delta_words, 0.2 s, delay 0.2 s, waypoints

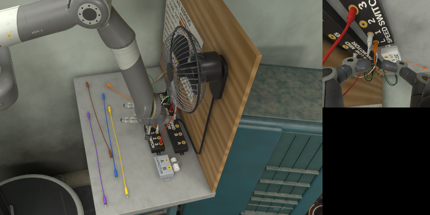R 51 1120 985, 13 84 53, -98 2 21, 20, tips 0 -23 158, 30 123 158, 0 20 160, -30 125 157. Base. Camera 1211, 5 73 68, 100 -7 0

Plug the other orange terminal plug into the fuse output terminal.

R left 40 up 40 away 50 tipnear 2 ccw 11 tipright 3 close 1t500501500i500502498m500501500r500500501 B500500500
